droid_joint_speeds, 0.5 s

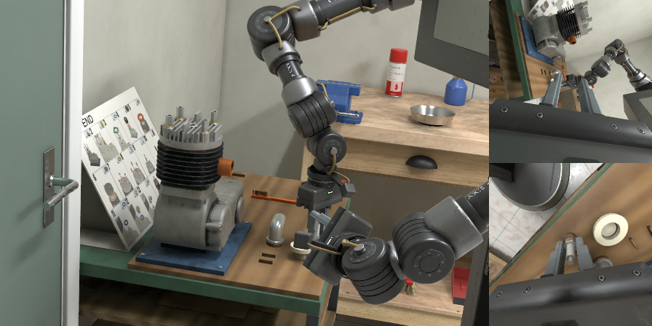R joints 68 15 -126 104 -53 -31 57, 337 -144 847, 0 0 -100, 88 47 0, 20. L joints 55 45 -98 64 5 67 -68, 537 225 1031, 1 -100 -9, -53 -8 84, 30. Torso joints 932. Base. Camera 1110 1360 1542, -35 -89 -31, -94 34 8

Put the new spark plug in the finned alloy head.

[0.09, 0.01, 0.03, 0.13, -0.09, 0.02, 0.05, 1.00, 0.00, 0.00, 0.00, 0.00, 0.00, 0.00, 0.00, 0.73, 0.000, 0.000, 0.000, 0.000]
